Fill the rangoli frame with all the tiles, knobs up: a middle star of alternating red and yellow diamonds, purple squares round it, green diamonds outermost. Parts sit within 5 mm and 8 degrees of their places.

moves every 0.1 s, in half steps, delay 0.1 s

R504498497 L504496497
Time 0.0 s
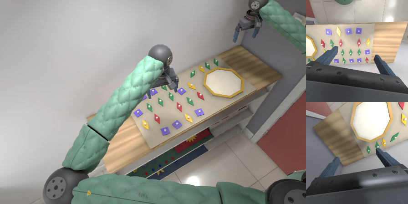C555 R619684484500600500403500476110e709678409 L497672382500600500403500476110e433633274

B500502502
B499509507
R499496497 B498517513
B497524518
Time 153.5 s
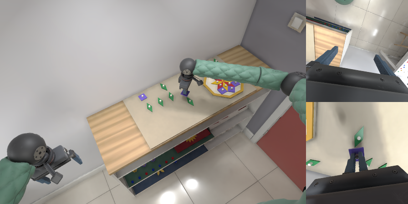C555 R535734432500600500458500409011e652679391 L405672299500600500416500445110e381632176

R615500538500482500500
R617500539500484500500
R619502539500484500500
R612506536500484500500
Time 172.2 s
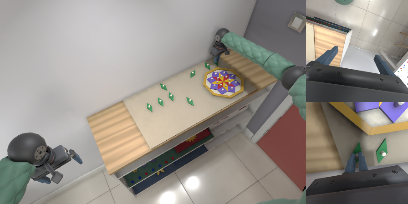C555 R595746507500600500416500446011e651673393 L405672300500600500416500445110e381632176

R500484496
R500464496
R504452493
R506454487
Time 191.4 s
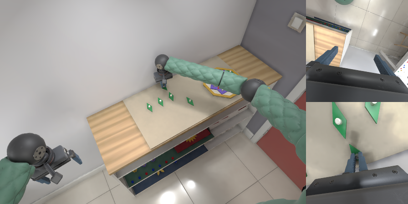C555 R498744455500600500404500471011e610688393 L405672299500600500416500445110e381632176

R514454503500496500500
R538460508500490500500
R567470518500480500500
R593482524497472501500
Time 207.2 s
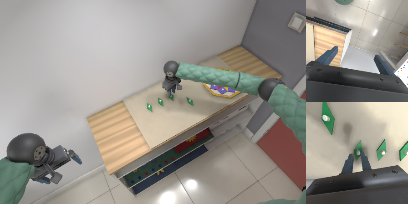C555 R510740434501600500425500434023e630688391 L405672299500600500416500445110e381632176

hold
R503498499
hold
hold
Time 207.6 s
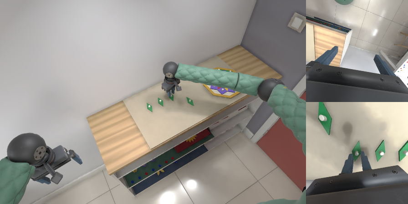C555 R509741434500600500425500434023e629689391 L405672299500600500416500445110e381632176

hold
hold
R506496501
hold
hold
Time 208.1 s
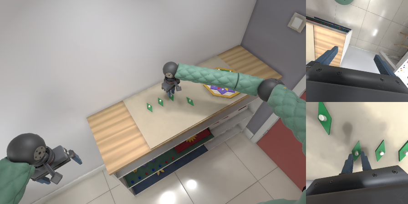C555 R510741434500600500425500434023e629689391 L405672299500600500417500445110e381632176

R503498499
hold
R503500499
R503508499500502500500
R503516499
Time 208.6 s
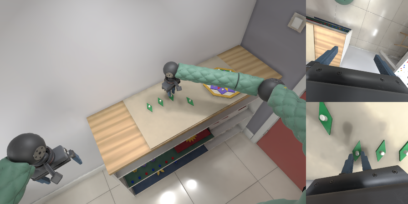C555 R510741434500600500425500434023e629689391 L405672299500600500416500445110e381632176

R503516499
R503512499
R503506499
R503502499
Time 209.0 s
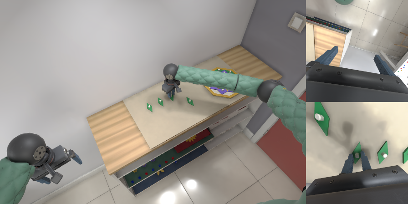C555 R510745434500600500424500435023e629690390 L405672299500600500416500445110e381632176

hold
hold
hold
R503496499501500503477
hold
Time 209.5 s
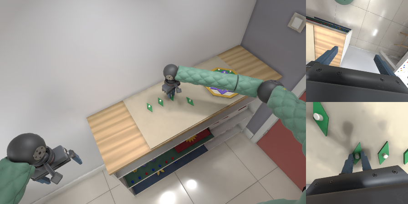C555 R510746434500600500424500435023e629691390 L405672299500600500416500445110e381632176

R503498499
hold
hold
hold
R503488499
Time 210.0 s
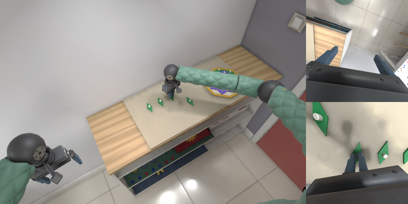C555 R510746434499600500424500435011e630691390 L405672299500600500416500445110e381632176

R503468499
R508454502500502500500
R516452504
R538460510500502500500
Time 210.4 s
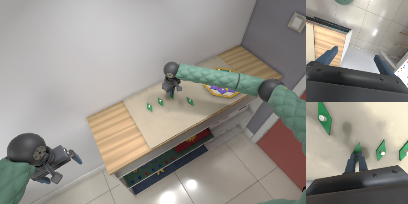C555 R511739435499600500424500436011e631688391 L405672299500600500416500445110e381632176

R571472520498506499500
R601484531498508499500e566480497
R617494534500508500500
R624496538500510500500
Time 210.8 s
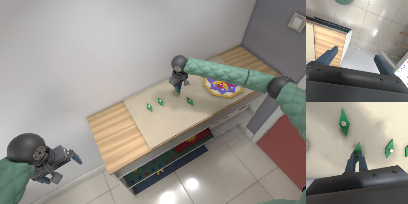C555 R527734440500600500421500439011e648683390 L405672299500600500416500445110e381632176

R622498537500510500500
R621502536500510500500
R621506536500510500500
R611508533500508500500e560476483
